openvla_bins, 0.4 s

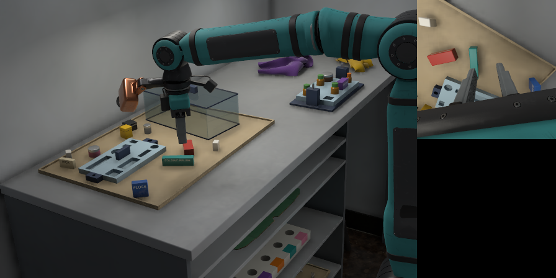R -69 -9 1560, 6 91 42, 13 41 -90, 35. Base. Camera 735, -6 -91 -41

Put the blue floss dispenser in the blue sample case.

78 170 78 128 130 128 80 128 128 128
